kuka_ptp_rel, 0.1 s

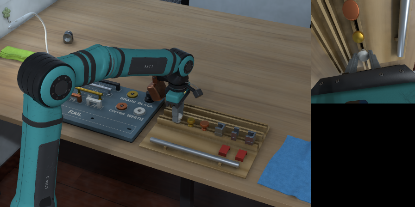R joints 27 10 104 0 66 -107, 656 -299 810, 0 0 -100, -99 16 0, 32. Camera -801 -661 1935, 78 24 -58, 28 -96 -2

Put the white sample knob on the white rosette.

PTP_REL {A1 -0.05, A2 -0.50, A3 -1.32, A4 0.00, A5 1.81, A6 0.05}
GRIP(0.0)
